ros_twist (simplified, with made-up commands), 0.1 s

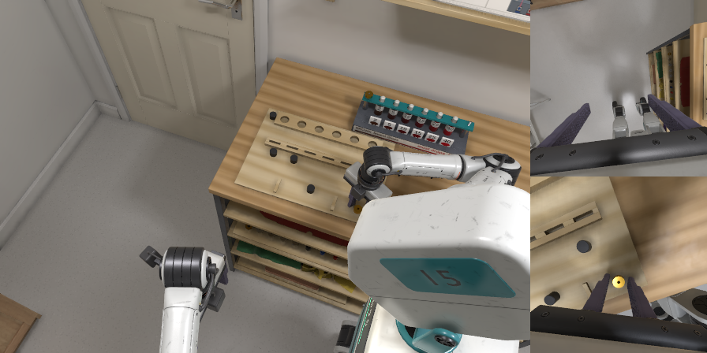R 210 -400 22, 0 0 -100, -88 48 0, 40. L 432 86 306, 0 0 -100, 0 -100 0, 128. Base. Camera 247 234 1172, 19 -47 -86, -93 -38 0

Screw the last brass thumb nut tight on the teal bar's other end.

right_twist: {linear: {x: -0.002, y: -0.002, z: -0.004}, angular: {x: 0.00, y: -0.04, z: 0.00}}
right_gripper: {position: 0.000}
left_twist: {linear: {x: 0.000, y: 0.000, z: 0.000}, angular: {x: 0.00, y: 0.00, z: 0.00}}
left_gripper: {position: 0.128}
cmd_vel: {linear: {x: 0.000, y: 0.000}, angular: {z: 0.00}}
